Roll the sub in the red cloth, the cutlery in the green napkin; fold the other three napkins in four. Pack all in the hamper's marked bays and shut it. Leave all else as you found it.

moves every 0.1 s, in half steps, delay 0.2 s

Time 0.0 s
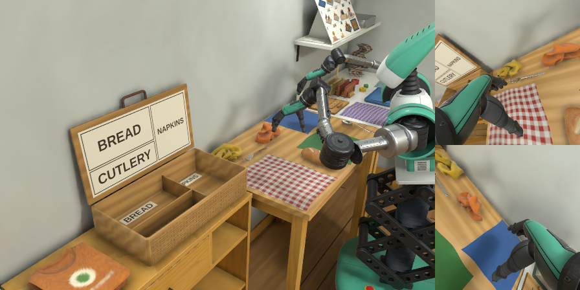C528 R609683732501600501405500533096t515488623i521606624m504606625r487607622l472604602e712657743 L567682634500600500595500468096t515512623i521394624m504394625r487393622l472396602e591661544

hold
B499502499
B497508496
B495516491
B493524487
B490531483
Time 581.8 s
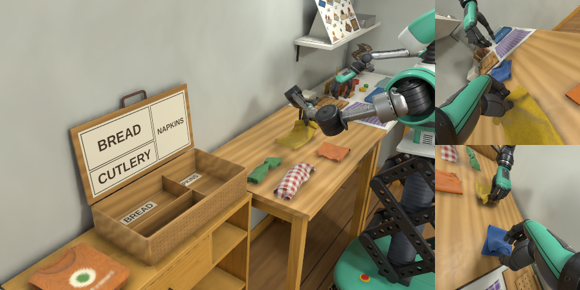C528 R653693748500600500401500485030t515524624i521569626m504570625r488570621l473572609e757632738 L601710707508599509433512427000t516458624i521444626m503450625r487453621l473451609e601664607

L481496481511500489500
L480500479513500487500
L478502478513502487500
L478500478513502487500
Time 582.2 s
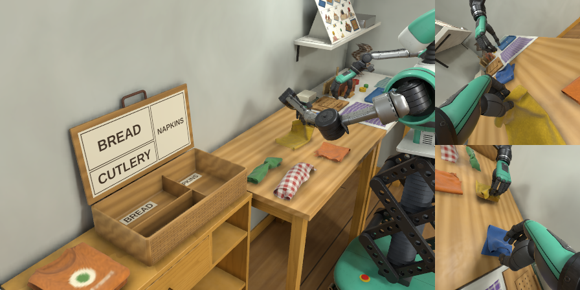C528 R653693748500600500401500485030t515524624i521569626m504570625r488570621l473572609e757632738 L597709703518597519434526430000t516458624i521444626m503450625r487453621l473451609e601666602

L478500478515502487500
L480502477515502485500
L478504480513502485500
L481508481513502487500
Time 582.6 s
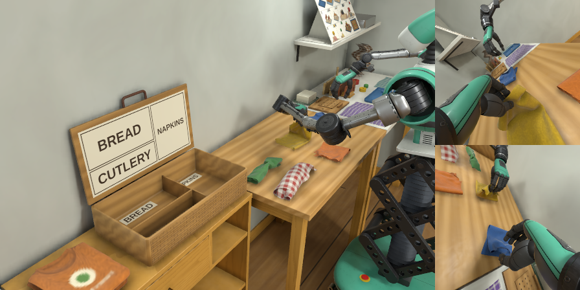C528 R653693748500600500401500485030t515524624i521569626m504570625r488570621l473572609e757632738 L593709699526593528435538434000t516457624i521444626m503450625r487453621l473451609e601669599

L481516481513500487500
L480522479513500487500
L483528481513500487500i498517493
L483528483513500487500
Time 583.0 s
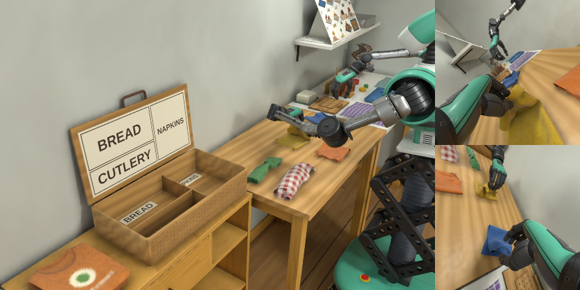C528 R653693748500600500401500485030t515524624i521569626m504570625r488570621l473572609e757632738 L589711695535586536440550438000t516457624i521444626m503450625r487453621l473451609e603671599

L489518491
hold
hold
hold
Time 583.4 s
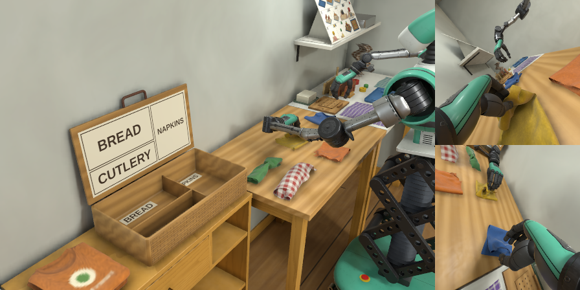C528 R653693748500600500401500485030t515524624i521569626m504570625r488570621l473572609e757632738 L587715693541581542443559442000t515457624i519443626m503450625r487453621l473451609e604672602

L498504496
L493508492
L491510491
L491508491
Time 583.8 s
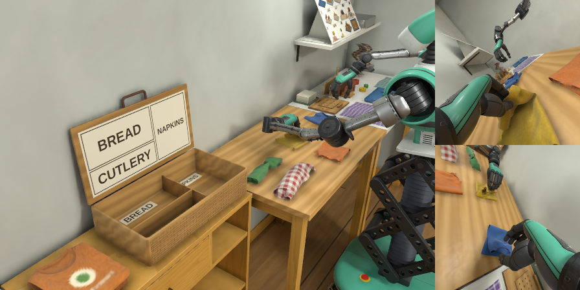C528 R653693748500600500401500485030t515524624i521569626m504570625r488570621l473572609e757632738 L586716692541581542443559442000t515457624i519443626m503450625r487453621l473451609e604672602

hold
hold
hold
hold
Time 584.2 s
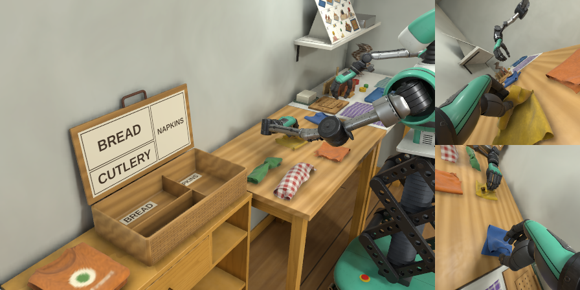C528 R653693748500600500401500485030t515524624i521569626m504570625r488570621l473572609e757632738 L585717691541581542443559442000t515457624i519443626m503450625r487453621l473451609e604671602

L500502500
Lt502479490i501513494m501504497r500497501l499497501
L500502498498500502500t501497497i502501498m501493499r500492500l498490501
L498500498t500514500i502490499m501483500r500483501l500484500
L498500498498500502500t499519501i501488500m501487500r500482500l501485500
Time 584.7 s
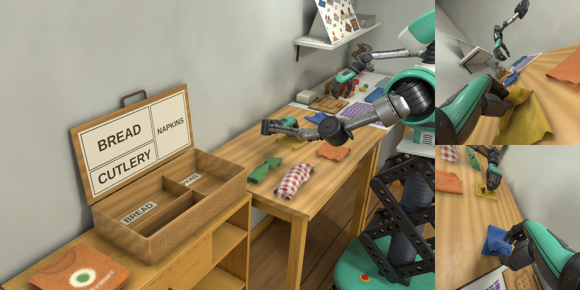C528 R653693748500600500401500485030t515524624i521569626m504570625r488570621l473572609e757632738 L585718691541581541443558442000t516457623i520442625m503448625r487450622l471447610e604671602

L498500498t499518502i501489501m500488501l501490499
L498500498498500502500t500508501r500493499l501493499
L498500496498500502500i500499500m500497500
L496498494496500504500r500498500l500497500
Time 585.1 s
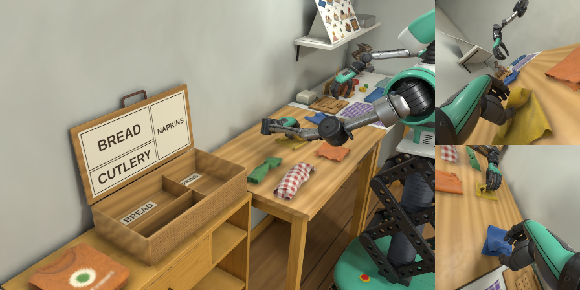C528 R653693748500600500401500485030t515524624i521569626m504570625r488570621l473572609e757632738 L584718691539583540442556441030t515476625i521430626m504431625r487431621l473430609e604671602

L491498491494500506500
L487496487492500507500
L485496483492500507500
L487496485492500507500
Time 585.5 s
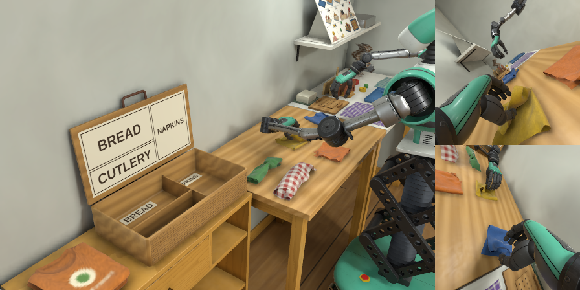C528 R653693748500600500401500485030t515524624i521569626m504570625r488570621l473572609e757632738 L583718689536585537440552439030t515476625i521431625m504431625r487430622l472428609e603671600

L491494489492500507500e489490487
L496488494489500511500e487486481
L502480500483500517500
L504474504479500520500
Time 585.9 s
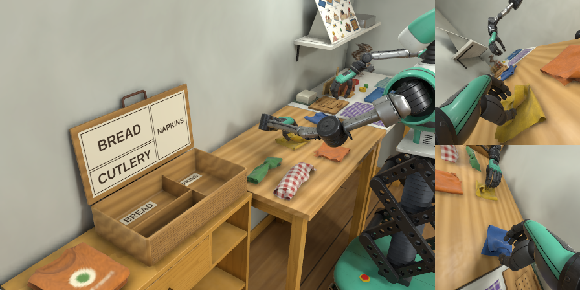C528 R653693748500600500401500485030t515524624i521569626m504570625r488570621l473572609e757632738 L580716686530591530437542435030t515476625i521431625m504431625r487430622l472428609e601669597

L504470504479500520500
L504468504479500520500
L504472504480500522500
L509476507480500522500
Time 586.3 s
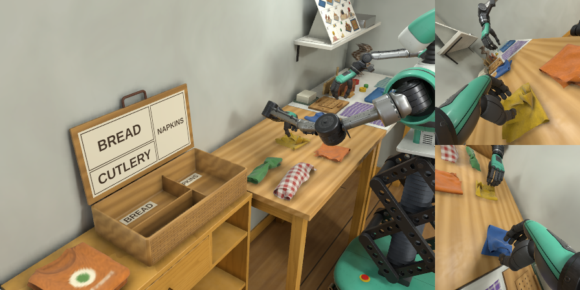C528 R653693748500600500401500485030t515524624i521569626m504570625r488570621l473572609e757632738 L580711686518597518432525431030t515476625i521431625m504431625r487430622l472428609e598665594

L513482513478502522500
L519486519476502524500
L524488522478500522500
L515492515485498515500
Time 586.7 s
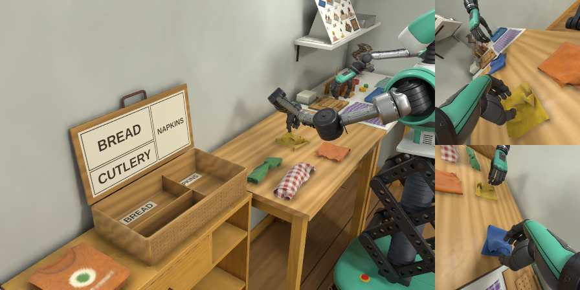C528 R653693748500600500401500485030t515524624i521569626m504570625r488570621l473572609e757632738 L583707689499600500429499429030t515476625i521431625m504431625r487430622l472428609e596659597

L507496508
hold
hold
L504500498500500500500t500502500i500498500m500497500r500498500l500498500
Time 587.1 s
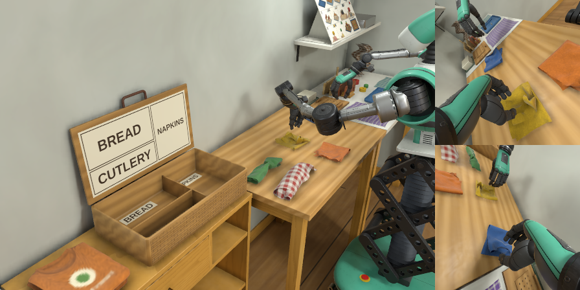C528 R653693748500600500401500485030t515524624i521569626m504570625r488570621l473572609e757632738 L584706690495600495430492429030t515476625i521431625m504431625r487430622l472428609e596658600

L506502496498500502500t500508500i500492500m500492500r500492500l500492500
L508504495496500502500t500513500i500487500m500487500r500487500l501490500
L508506495496500502500t500517500i500484500m500484500r500486500l501487500
L508508497496500502500t500517500i500483500m500483500r500483500l500487499
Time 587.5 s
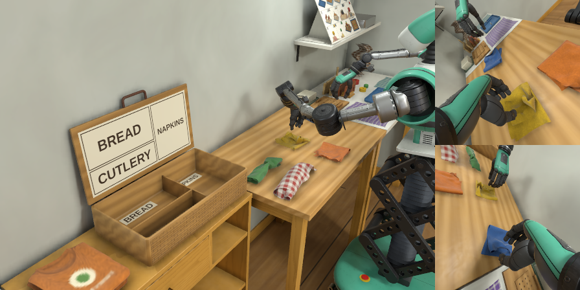C528 R653693748500600500401500485030t515524624i521569626m504570625r488570621l473572609e757632738 L585707689493600493430491429051t515486625i521420625m504420625r487419622l473419609e596658599

L506510498496498504500t500512500l500491498
L506510498496498504500l500494498
L504510498l500496498
L504512498496498502500
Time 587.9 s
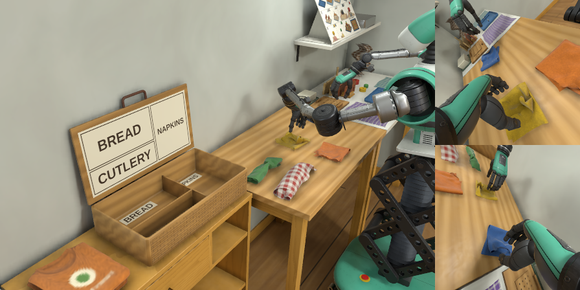C528 R653693748500600500401500485030t515524624i521569626m504570625r488570621l473572609e757632738 L586709689491599491431487428079t515500625i521406626m504406625r487405622l473406607e596658599

L504514498496498504500
L502514500496500504500l499497499
L502514500
L502514500498500502500
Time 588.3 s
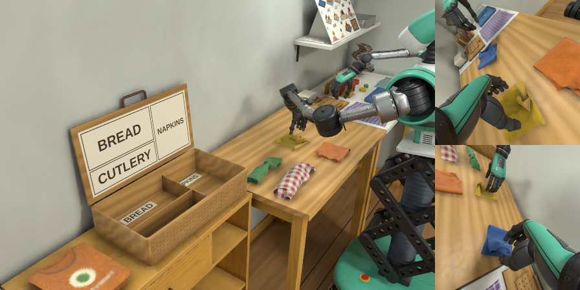C528 R653693748500600500401500485030t515524624i521569626m504570625r488570621l473572609e757632738 L587712689489599488432483428080t515501625i521406625m504406625r487405622l473406607e596659599

L500518498
L500520500e500500500
L500522500
L498524500
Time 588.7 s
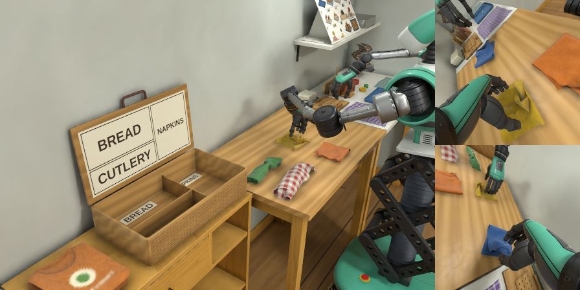C528 R653693748500600500401500485030t515524624i521569626m504570625r488570621l473572609e757632738 L587716688488598487432482428080t515501625i521406625m504406625r487405622l472404607e597660599

L500524500
L500516500
hold
hold
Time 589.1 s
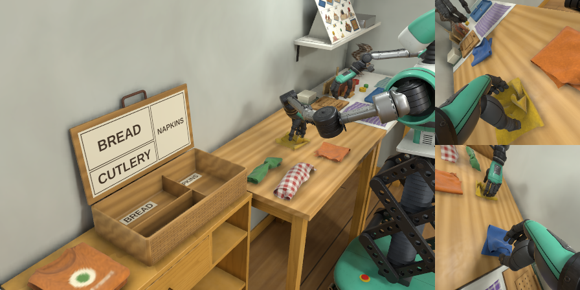C528 R653693748500600500401500485030t515524624i521569626m504570625r488570621l473572609e757632738 L587720688488598487432483428080t515501625i521406625m504406625r487405622l472404607e597661600

hold
L493498490
L485498481
L480498477
L480500477
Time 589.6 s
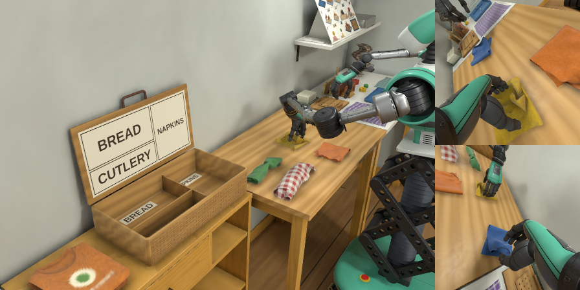C528 R653693748500600500401500485030t515524624i521569626m504570625r488570621l473572609e757632738 L585720686488598488432483428080t515501625i521406625m504406625r487405622l472404607e597661598

L480500477
L478500478
L478498478
L480498477
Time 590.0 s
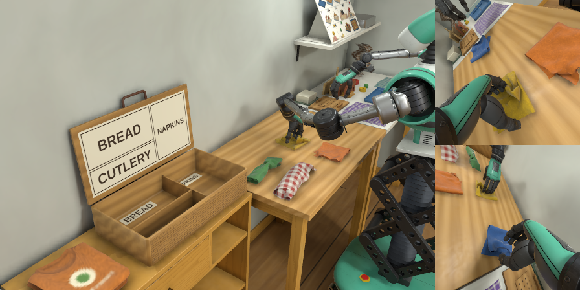C528 R653693748500600500401500485030t515524624i521569626m504570625r488570621l473572609e757632738 L581720682488598488432483428080t515501625i521406625m504406625r487405622l472404607e596661595

L478498476
L478498476
L478500476
L478500476
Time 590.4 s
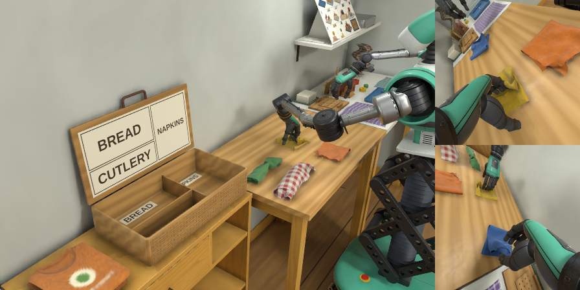C528 R653693748500600500401500485030t515524624i521569626m504570625r488570621l473572609e757632738 L576720677488598488432483428080t515501625i521406625m504406625r487405622l472404607e595660592

L478500474
L476498474
L478498476
L480498477
